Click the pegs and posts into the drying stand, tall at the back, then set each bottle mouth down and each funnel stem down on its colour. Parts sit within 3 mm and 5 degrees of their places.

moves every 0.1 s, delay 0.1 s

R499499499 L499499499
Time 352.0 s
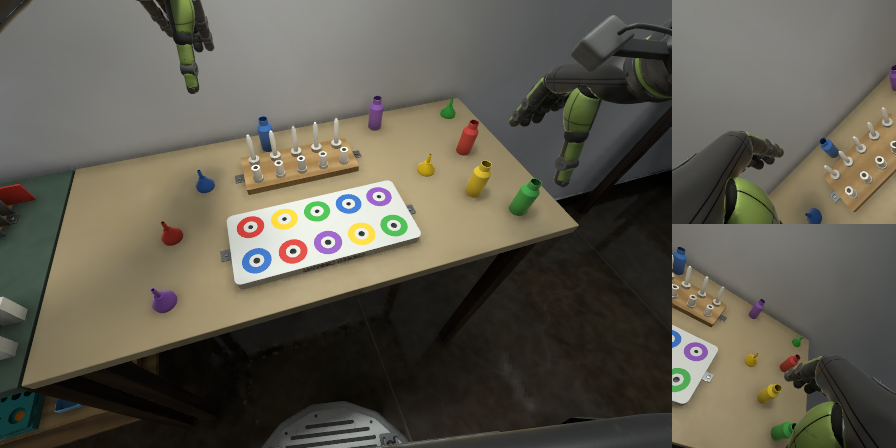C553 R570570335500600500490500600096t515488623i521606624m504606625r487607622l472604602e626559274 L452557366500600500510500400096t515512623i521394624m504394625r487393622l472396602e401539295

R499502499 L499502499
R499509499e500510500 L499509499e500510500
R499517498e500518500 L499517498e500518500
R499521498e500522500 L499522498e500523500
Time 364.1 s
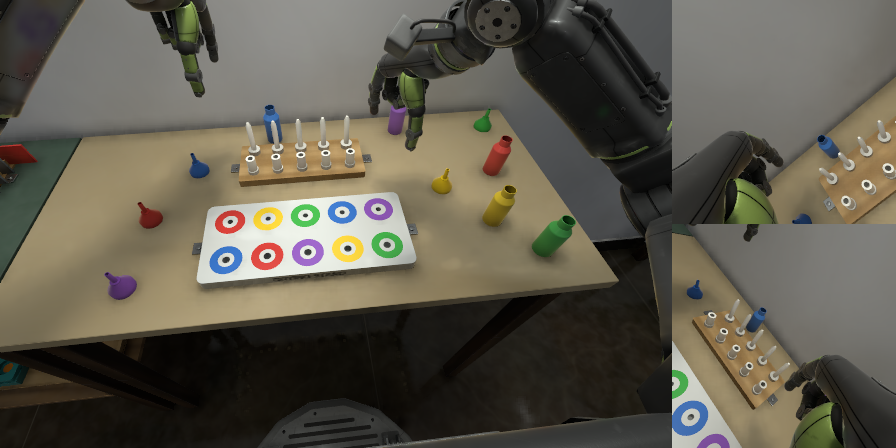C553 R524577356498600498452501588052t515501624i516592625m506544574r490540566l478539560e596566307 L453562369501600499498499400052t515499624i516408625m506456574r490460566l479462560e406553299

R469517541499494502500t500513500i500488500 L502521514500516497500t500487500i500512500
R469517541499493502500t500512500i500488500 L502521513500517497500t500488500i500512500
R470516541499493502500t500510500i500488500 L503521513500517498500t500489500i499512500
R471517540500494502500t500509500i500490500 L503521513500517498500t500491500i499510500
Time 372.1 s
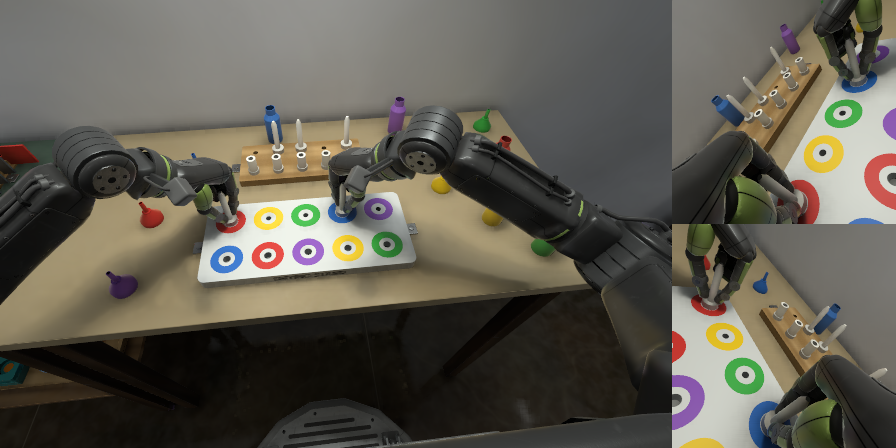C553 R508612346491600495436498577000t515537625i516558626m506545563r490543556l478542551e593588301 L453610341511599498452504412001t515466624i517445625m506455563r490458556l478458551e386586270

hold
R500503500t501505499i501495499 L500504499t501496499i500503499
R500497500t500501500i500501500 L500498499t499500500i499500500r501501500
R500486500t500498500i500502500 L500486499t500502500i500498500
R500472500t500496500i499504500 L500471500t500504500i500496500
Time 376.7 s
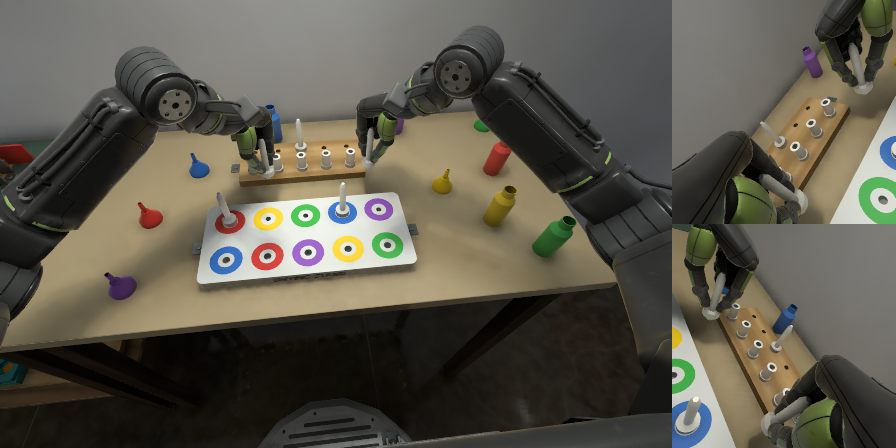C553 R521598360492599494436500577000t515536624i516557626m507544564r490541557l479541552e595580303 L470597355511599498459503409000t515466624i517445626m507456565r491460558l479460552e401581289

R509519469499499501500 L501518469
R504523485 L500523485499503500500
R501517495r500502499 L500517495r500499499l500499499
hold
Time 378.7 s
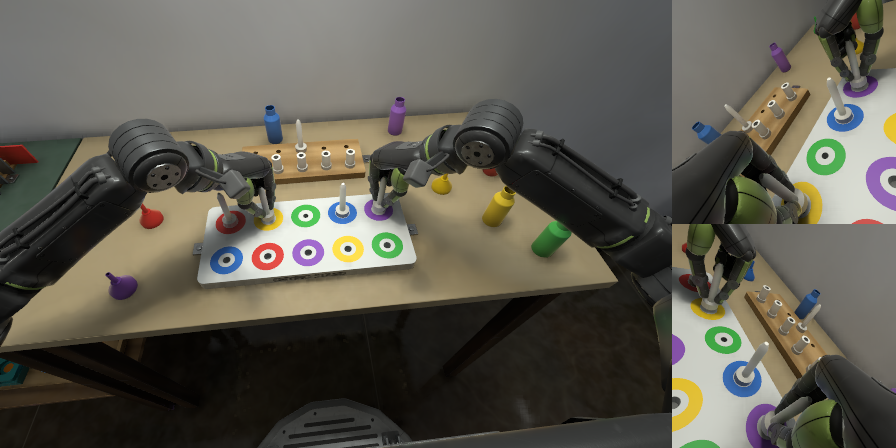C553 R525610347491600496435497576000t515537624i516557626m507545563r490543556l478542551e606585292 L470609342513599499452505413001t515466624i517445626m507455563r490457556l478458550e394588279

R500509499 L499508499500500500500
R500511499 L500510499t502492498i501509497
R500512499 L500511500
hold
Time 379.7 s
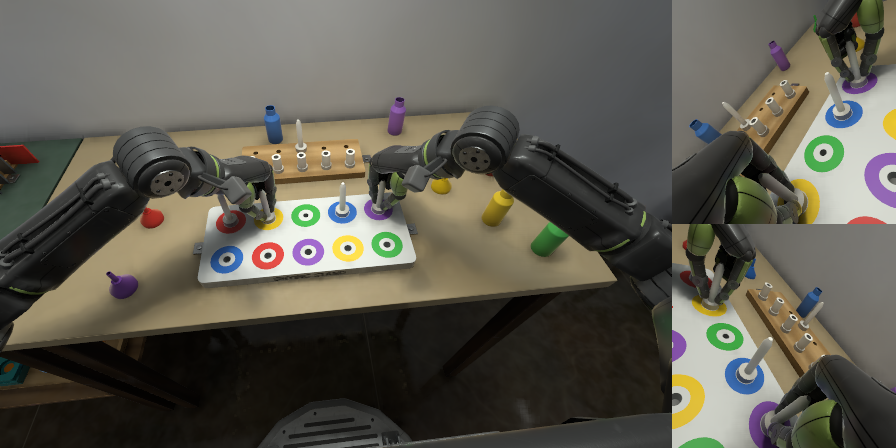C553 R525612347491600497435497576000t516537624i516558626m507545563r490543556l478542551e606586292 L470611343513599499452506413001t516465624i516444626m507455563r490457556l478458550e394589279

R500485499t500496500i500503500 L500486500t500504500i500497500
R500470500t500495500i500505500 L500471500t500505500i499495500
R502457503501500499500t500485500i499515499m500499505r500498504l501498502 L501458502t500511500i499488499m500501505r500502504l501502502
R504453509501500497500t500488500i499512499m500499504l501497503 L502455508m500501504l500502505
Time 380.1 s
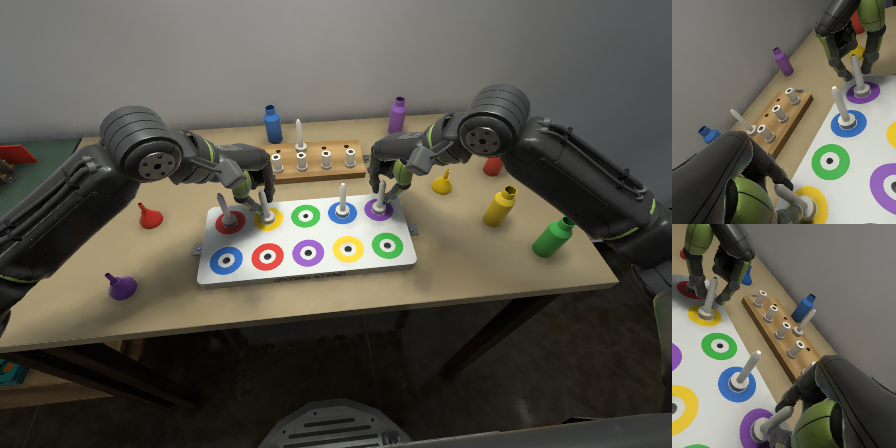C553 R525604347491600496435497576006t515532624i516562626m507545563r490543556l478542551e605583293 L470603342513599499452505413007t515470624i516441626m507455563r490457556l478458550e395586280

R509466526501500495500t499492500i499508499m500499508r500498507l500499504 L506467526499500501500t499503501i499493500m499501508r500502507l500501504
R513483541501500494500t500499500m499500506r500500504l500499503 L511484542r500500504l500501506
R513493541502500494500m499500506r500500503 L513494549499500501500t500497500m500499504r500500502
R510496532502500494500i500499500m500500502r500500502l500500502 L513498550499500501500m500500502r500500502l501501504
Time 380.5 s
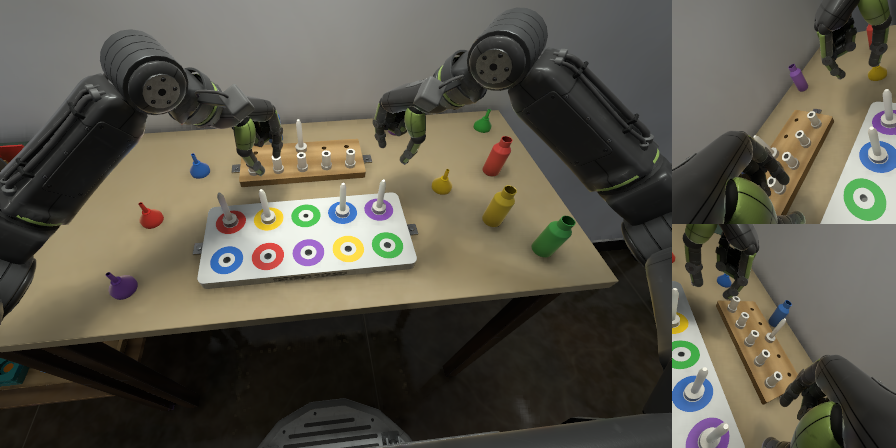C553 R530591360498600497435501576021t515522624i515572625m506544571r490541562l478539556e600575302 L473591356512599497452503413017t515476625i515431626m506457571r490459562l478461557e402578291

R506497516m500500502r500500502l501500502 L513499550499500501500m500500502
R502498503m500500502r500500502 L512500550m500500502r500500502l500500501
Rr500500502l501500502 L512503549500500501500m500500502r500500502
Rl500500502 L511509545
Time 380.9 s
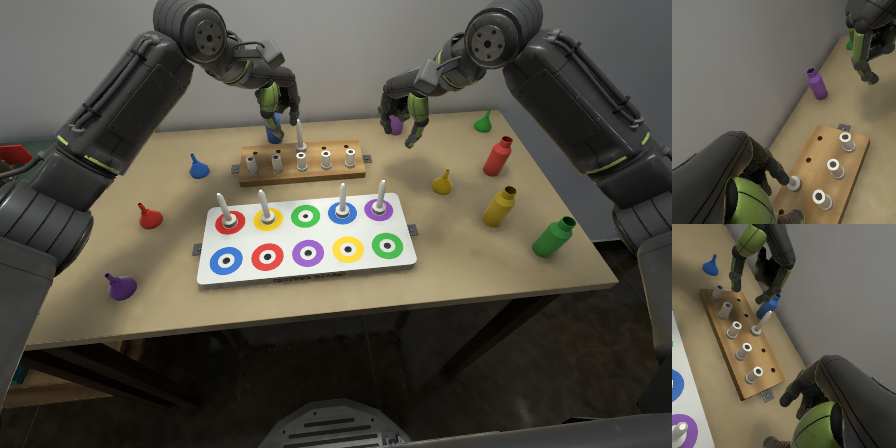C553 R532591366503600498435503576020t515523624i515572625m506544574r490541564l479539558e597573304 L479591378511599494451500413015t515474624i515431626m506457573r490459564l479461559e418572302

Rr500499501 L507523531501499501500r500501501
L502535515r500501501
L499537505
L498531500
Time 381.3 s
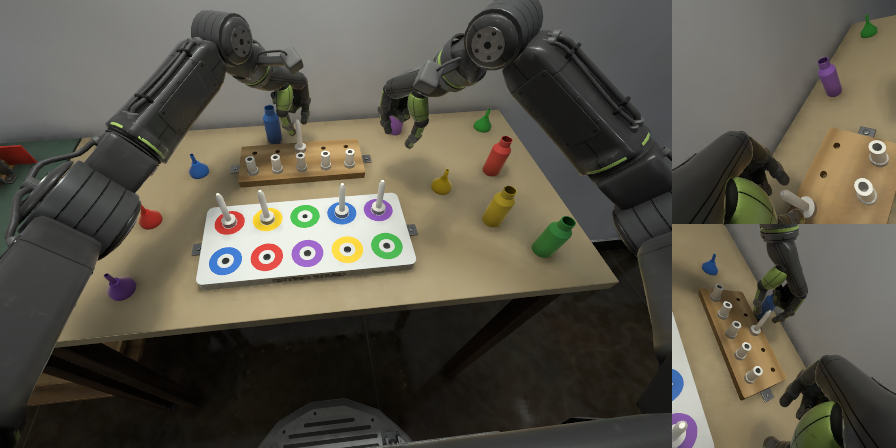C553 R532591366502600499435503576020t515523624i515572625m506544574r490540566l479539559e597573304 L482603390510599493452499412015t515474624i515431626m506457574r490460566l478461559e431569306

L499517499
L500505499
hold
hold
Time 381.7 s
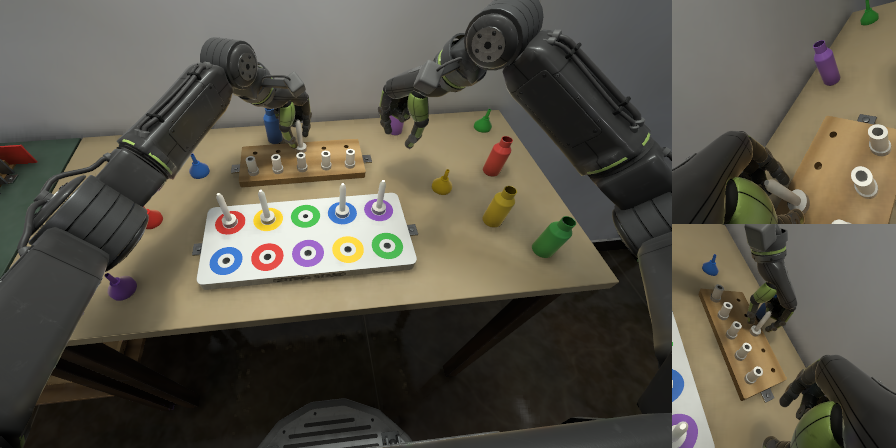C553 R532591366502600499435503576020t515523624i515572625m506544574r490540566l479539559e597573304 L482609390510599494452500412015t515474624i515431626m506457574r490460566l478461559e432573305

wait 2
R499499499 L498499498
hold
L498499498
hold
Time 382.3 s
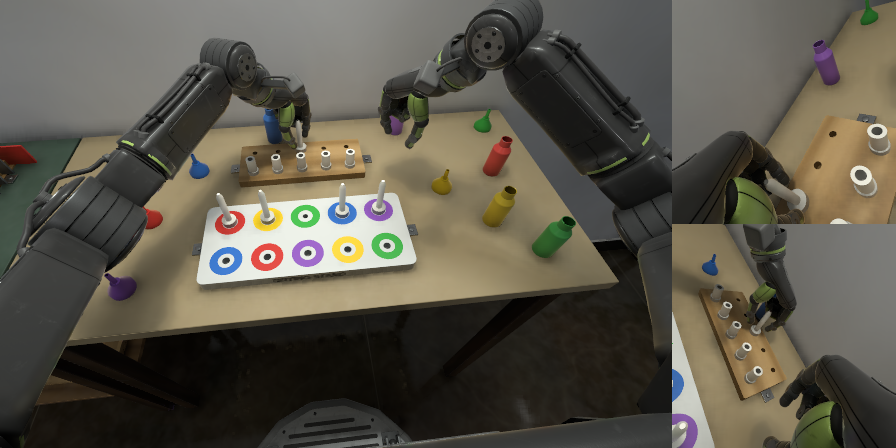C553 R532591366502600499435503576020t515523624i515572625m506544574r490540566l479539559e597573304 L482609390510599494452500412015t515474624i515431626m506457574r490460566l478461559e431574305

hold
hold
L500502499t500496500i501507499
L500506500499500500500
L499506500i501507499
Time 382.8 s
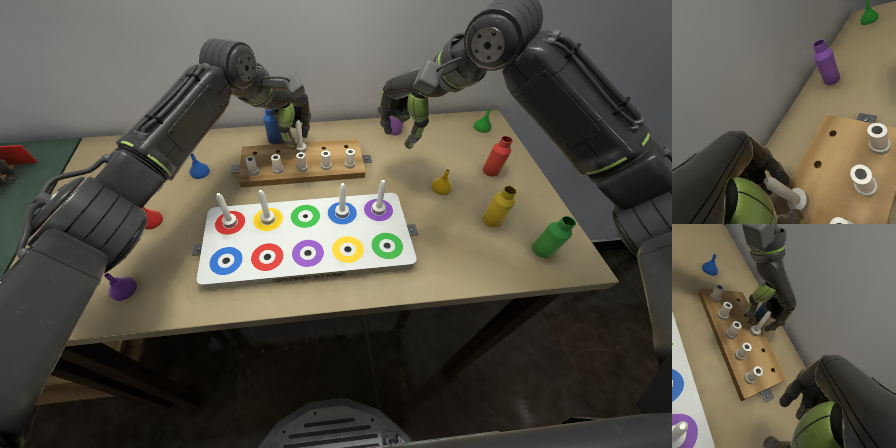C553 R532591366502600499435503576020t515523624i515572625m506544574r490540566l479539559e597573304 L481610390510599494452500412014t515474624i515432626m506457574r490460566l478461559e431574305

L500502499t500497500i500504500
L500500498t500497500i500503500
Lt500497500i500503500
Lt500497500i500504500
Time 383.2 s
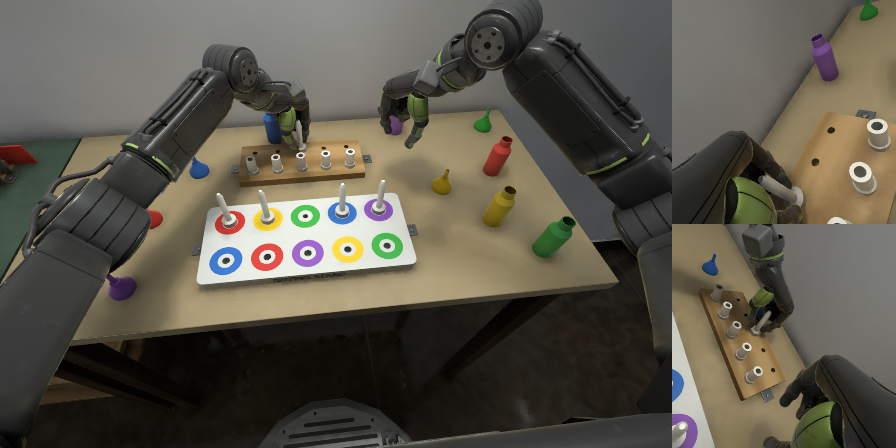C553 R532591366502600499435503576020t515523624i515572625m506544574r490540566l479539559e597573304 L482612390509599493452499412006t515469624i516440625m506457574r490460566l478461559e432574305

L499499499t499496500
Li500504500
L499498499t500496500i500499500
L499490499t501497499i501504499
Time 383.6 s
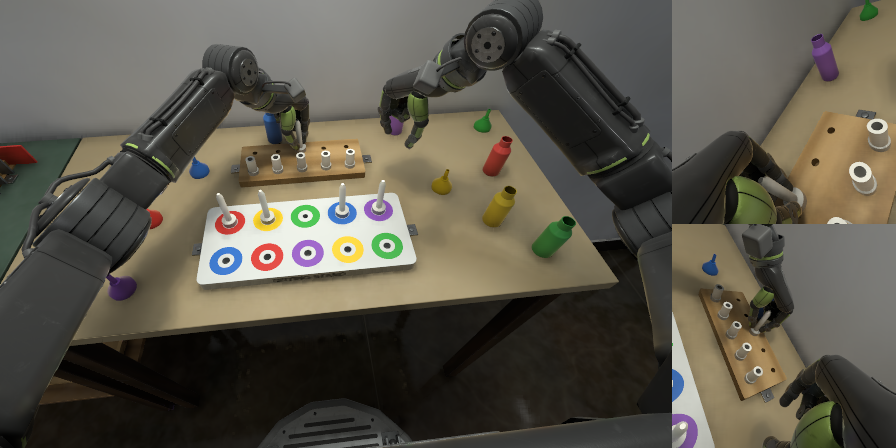C553 R532591366502600499435503576020t515523624i515572625m506544574r490540566l479539559e597573304 L481612390509599493452499412002t515466624i516442626m506457574r490460566l478461559e432574305

L499479498t501493498i501508497m500500497r500500497l501499498
L500467494i502510497e494485503
L501461488t500492498i501510497m500500497r500500497l501499497e489484502
L501472473501500499500i501509497m500500497r500500497
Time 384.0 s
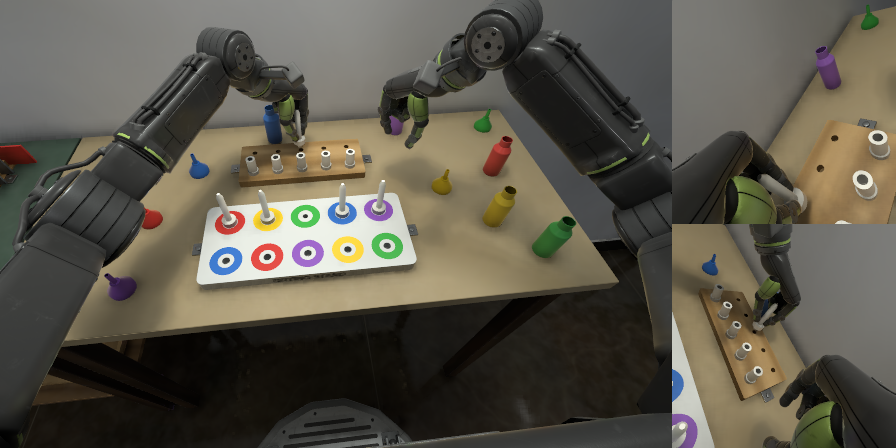C553 R532591366502600499435503576020t515523624i515572625m506544574r490540566l479539559e597573304 L482603389510599494452499412000t515465624i516444625m506457572r490460564l479461558e431571306

L503488457i501508497m500500497r500500497l500500498
L504499448m500500497r500500497l500500498
L505502447500500500500
L505503448t501492497m500500497r500500497l500499498
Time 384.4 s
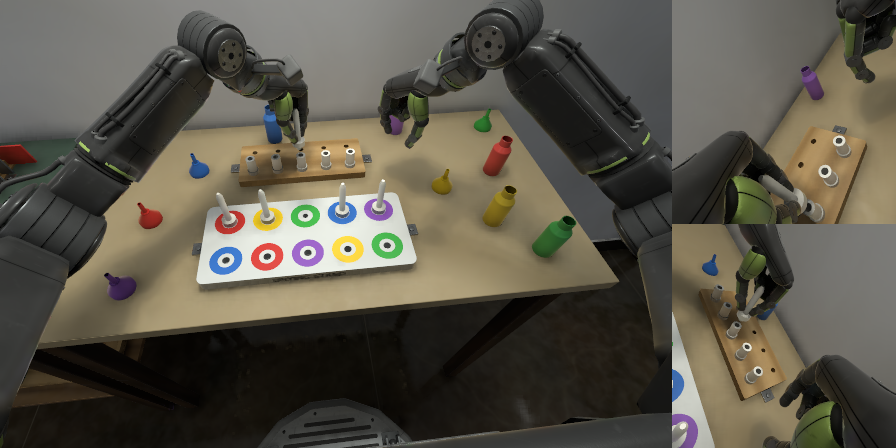C553 R532591366502600499435503576020t515523624i515572625m506544574r490540566l479539559e597573304 L483596373510599495452501412000t515465624i516444625m506456568r490460561l479460555e419574301

L505504448500501499500
L505507450501500499500
L504511454m500500497r500499498l500499498
L502518469
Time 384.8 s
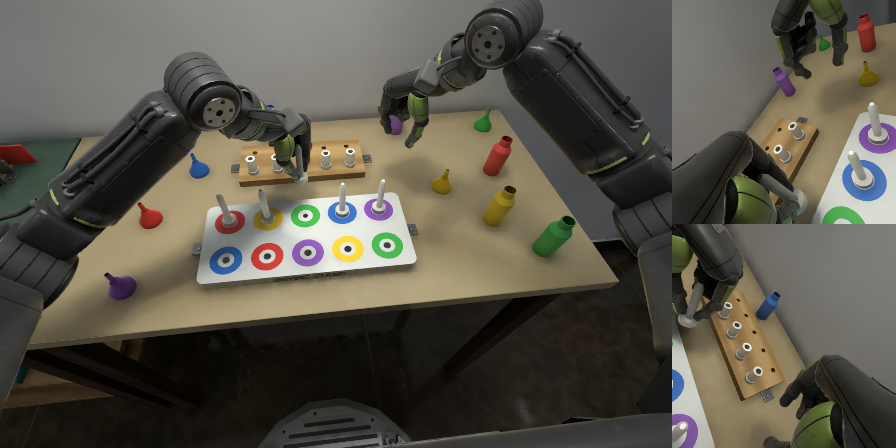C553 R532591366502600499435503576020t515523624i515572625m506544574r490540566l479539559e597573304 L486598351511599498452503412000t515465624i516444625m507456566r491460558l479459553e410582294

L501522485
L501515494m500499499r499499499
L500505498
hold
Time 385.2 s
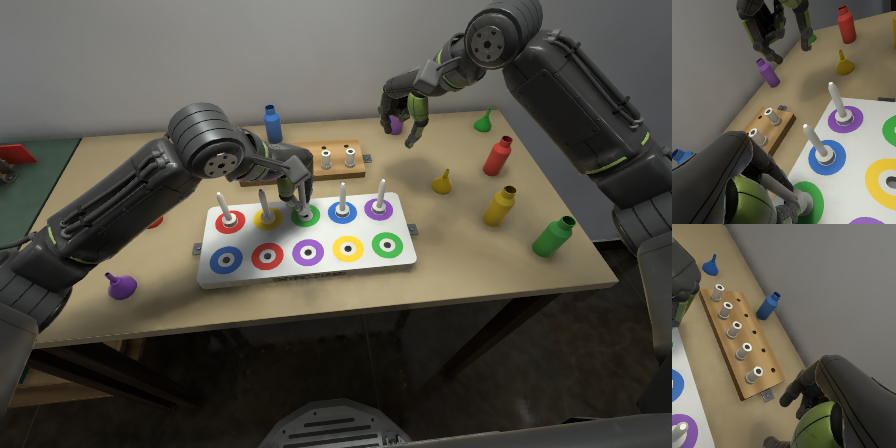C553 R532591367503600499435503576020t515523624i515572625m506544574r490540566l479539559e597573305 L486606343511599497452503412000t515465624i516444625m507456563r490459557l478458552e407588289

Lr500498499l500500499
L500499499
L500500500501500499500
L501502501502500498500
hold
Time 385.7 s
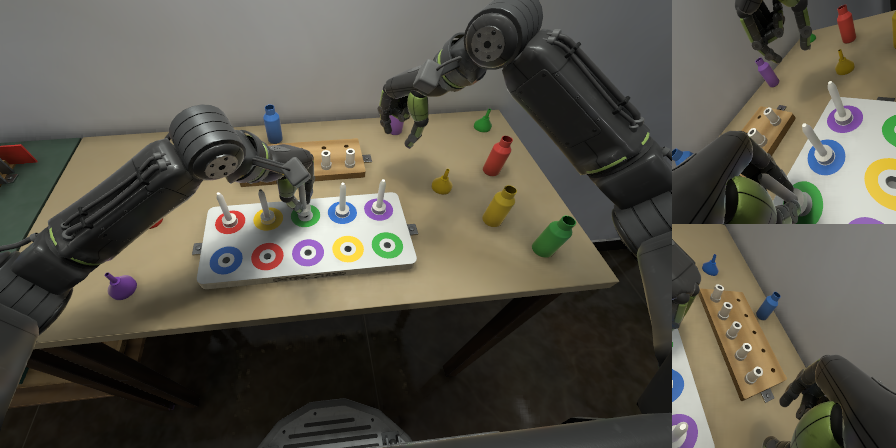C553 R532591367502600499435503576020t515523624i515572625m506544574r490540566l479539559e597573305 L487606343512599497452503412001t515465624i516444625m507455563r490457555l478458551e407588289

hold
L499501500
L499503500
L500504499
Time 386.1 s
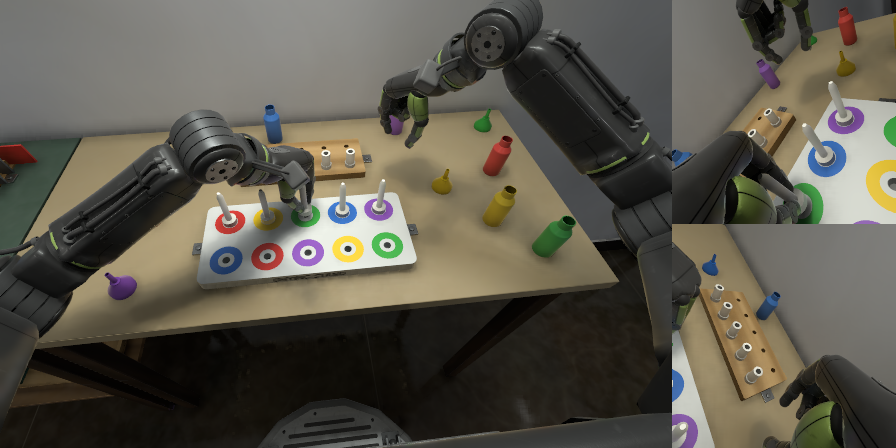C553 R532591367503600499435503576020t515523624i515572625m506544574r490540566l479539559e597573305 L487607344513599499452505412001t515465624i516444625m507455563r490457555l478458551e407589288

L500503499
L500502499
hold
hold
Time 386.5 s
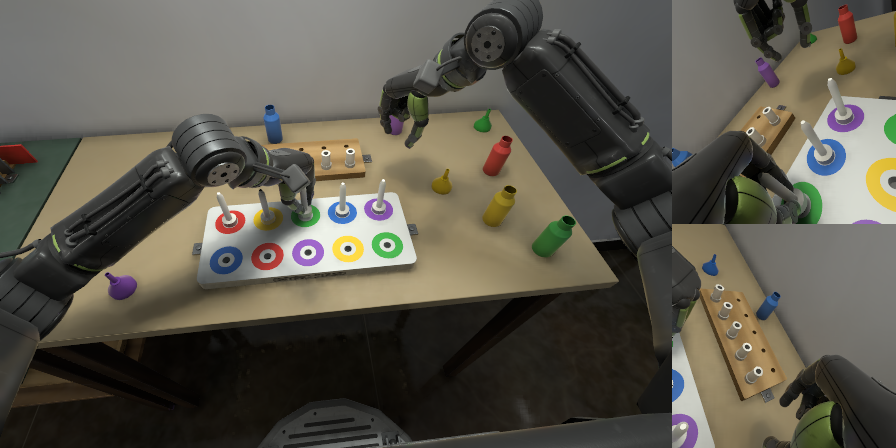C553 R532591367503600499435503576020t515523624i515572625m506544574r490540566l479539559e597573305 L487608344513599499452505412001t515465624i516444625m507455563r490457555l478458551e407589288

L500504499
L500507499
L499509499
L499509499
L499511499
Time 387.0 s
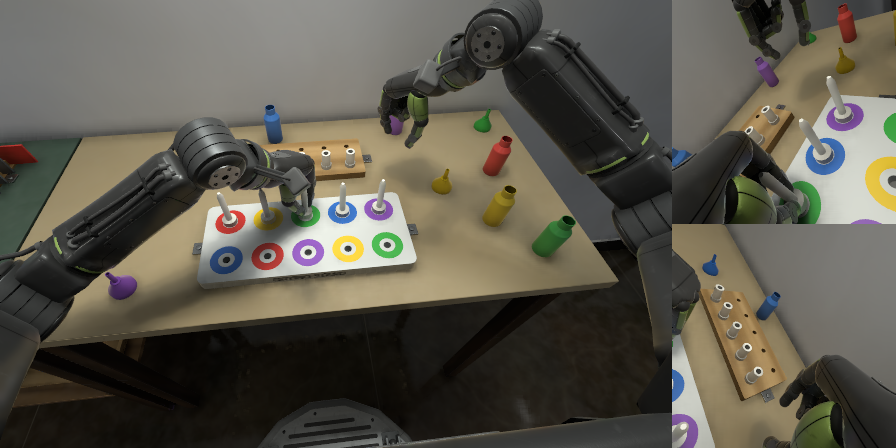C553 R532591367503600499435503576020t515523624i515572625m506544574r490540566l479539559e597573305 L487609344513599499452505412001t515465624i516444625m507455563r490457555l478458551e407590288

L499512499
L500510499
hold
hold
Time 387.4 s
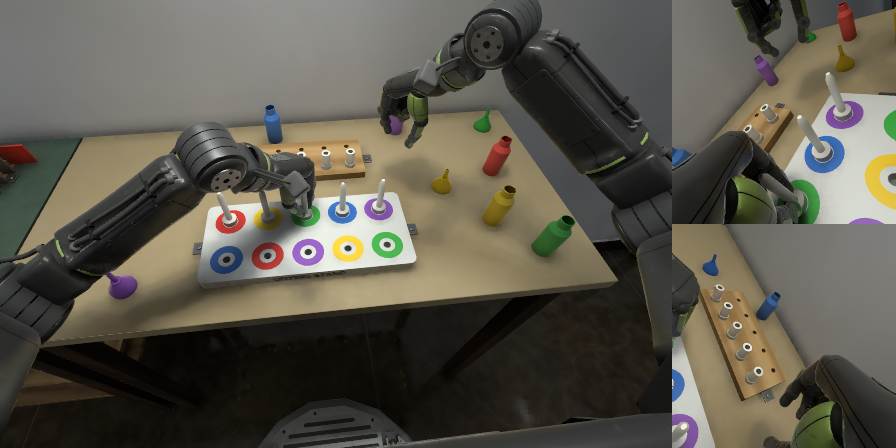C553 R532591367503600499435503576020t515523624i515572625m506544574r490540566l479539559e597573305 L487611344513599499452506412001t516466624i516445625m507455563r490457555l478458551e407591288

R486500504 L499504499t500496499i500503499e498498500
R471500508 L499498499t500500501i500501500
R459501511 L499486499t500502500i500498500
R452501512 L499471499t500504500i500496500
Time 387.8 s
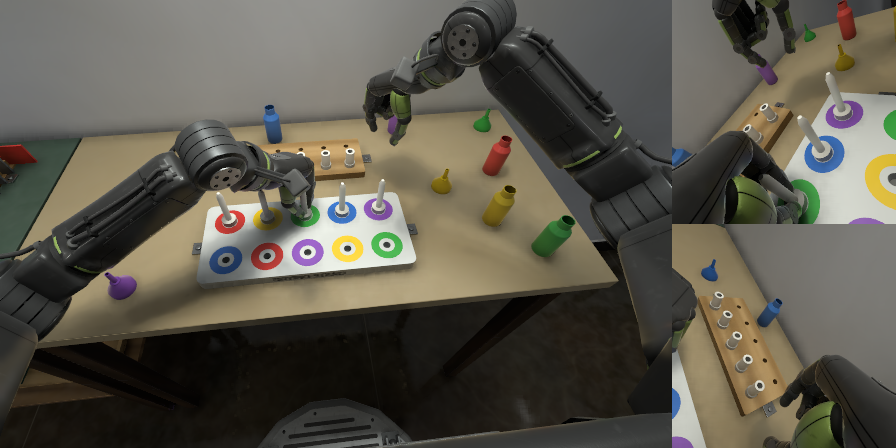C553 R524591370502600498435503576020t515523624i515572625m506544574r490540566l479539559e592573308 L487610344513599498452504412002t515467624i516444625m507455563r490457555l478458551e406589288

R449504512 L496457501501500500500t500510499i499487500m500500502r500501502l500501501
R454511511 L491454507501500502500t500512500i499486501m500500504r500502506l501502505
R466524508 L481467519500501503500t500507500i499489500m500501504r500501504l500501504
R480535505 L470485531500501504500m500501507r500503504l501502504
